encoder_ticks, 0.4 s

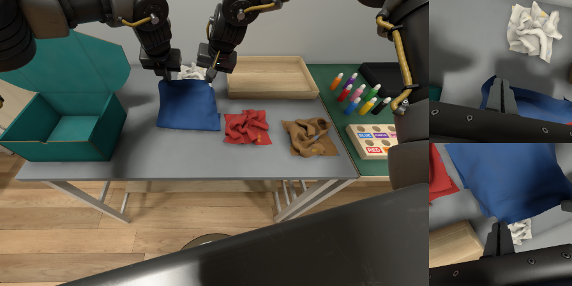R joints 117 19 -121 93 -51 6 1, 643 -128 137, 36 17 -92, 21 94 26, 2. L joints 109 -4 -112 66 -66 4 -34, 685 10 139, 43 -3 -90, -25 -96 -9, 2. Torso joints 629. Base. Head -14 55. Camera 120 -17 514, 56 -14 -82, -24 -97 0
3378,2264,672,3108,1467,2116,2062,2,3293,2006,771,2795,1294,2093,1661,2,629,0,0,2048,1889,2674

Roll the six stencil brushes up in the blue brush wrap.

3378,2263,673,3080,1466,2136,2035,4,3296,1991,763,2754,1293,2109,1644,4,630,0,0,2048,1889,2674
